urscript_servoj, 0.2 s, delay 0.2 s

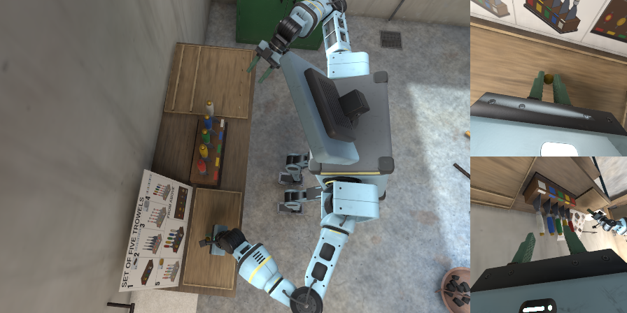R joints 98 88 -48 140 104 -57 7, 393 -241 308, 50 57 -65, -75 66 0, 56. L joints 110 76 -104 114 -122 52 51, 516 406 50, 50 0 -87, 0 -100 0, 19. Torso joints 423. Base. Camera 425 428 1282, 1 -31 -95, -99 -11 2
servoj([1.7110, 1.5351, -0.8309, 2.4502, 1.8136, -0.9944, 0.1257]) # right
rq_move(124) # right
servoj([1.9256, 1.3307, -1.8143, 1.9897, -2.1353, 0.9079, 0.8822]) # left
rq_move(212) # left
set_torso([0.423])
set_base([0.000, 0.000, 0.0000])

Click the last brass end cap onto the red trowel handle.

servoj([1.7130, 1.5344, -0.8289, 2.4503, 1.8146, -0.9966, 0.1271]) # right
servoj([2.0844, 1.2526, -1.7811, 2.1027, -2.0490, 1.1170, 0.9825]) # left
rq_move(255) # left
set_base([0.000, 0.000, -0.0003])
